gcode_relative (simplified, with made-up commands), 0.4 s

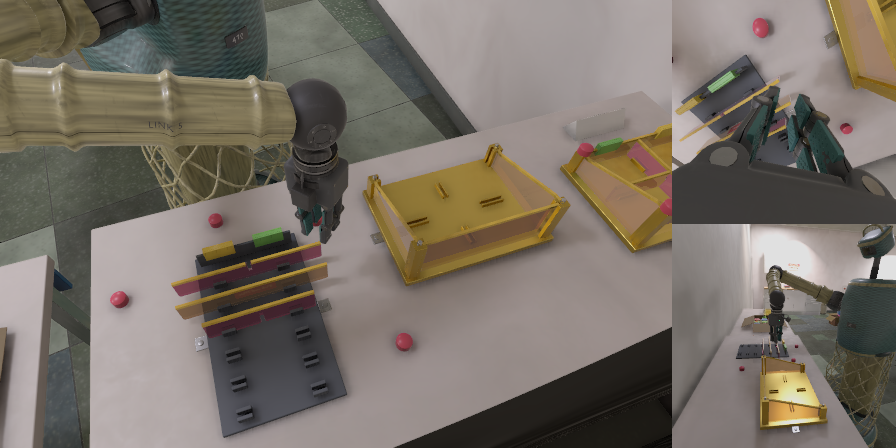R 645 -205 150, 0 0 -100, 97 23 0, 23. Base. Camera 953 -491 736, -40 42 -82, 74 68 -1

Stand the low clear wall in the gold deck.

G91 G1 X-17.1 Y-51.4 Z-13.6 A0.0 B-0.1 C-16.4 S23.0
